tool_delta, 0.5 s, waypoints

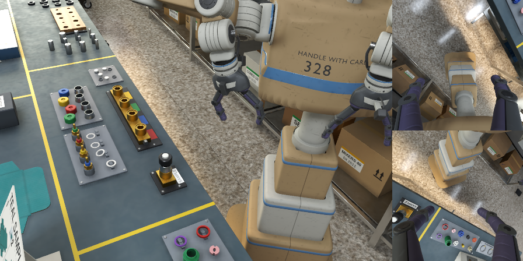R 137 556 749, 34 94 1, 82 -29 -50, 85, tips 0 -54 146, 0 47 147. L 419 563 693, 0 100 0, -99 0 15, 126, tips 0 75 146, 0 -74 147. Base. Camera 828, 2 63 78, 100 -4 0

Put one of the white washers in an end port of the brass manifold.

R488464518465510536467t500515492i500481484 L500499500500500500500 B500500500
